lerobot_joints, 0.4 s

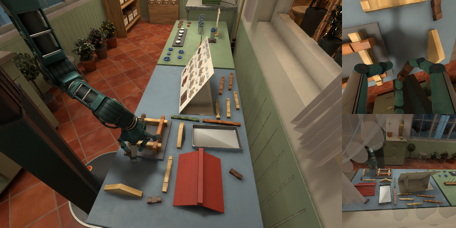R joints 73 -5 93 28 -80 100, 183 -266 83, -19 -6 -98, -98 -5 19, 47, tips 0 -25 149, 30 18 152, -30 18 152. Torso joints 813. Base. Camera 103 -655 666, 39 58 -71, 81 -58 -3
{"j1.pos": 73.2, "j2.pos": -4.6, "j3.pos": 93.3, "j4.pos": 27.9, "j5.pos": -80.4, "j6.pos": 99.7, "grip.pos": 32, "thumb_x.pos": 0.0, "thumb_y.pos": -25.1, "thumb_z.pos": 148.9, "index_x.pos": 30.5, "index_y.pos": 17.6, "index_z.pos": 151.9, "middle_x.pos": -30.5, "middle_y.pos": 17.6, "middle_z.pos": 151.8, "t1.pos": 812.8, "forward.pos": 0.0, "left.pos": 0.0, "turn_left.pos": 0.0}

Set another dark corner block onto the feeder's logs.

{"j1.pos": 66.4, "j2.pos": -17.2, "j3.pos": 104.8, "j4.pos": 22.1, "j5.pos": -52.9, "j6.pos": 136.8, "grip.pos": 22, "thumb_x.pos": 0.0, "thumb_y.pos": -24.3, "thumb_z.pos": 148.5, "index_x.pos": 14.7, "index_y.pos": 8.3, "index_z.pos": 146.8, "middle_x.pos": -14.7, "middle_y.pos": 8.3, "middle_z.pos": 146.7, "t1.pos": 812.8, "forward.pos": 0.1, "left.pos": 0.0, "turn_left.pos": 0.0}
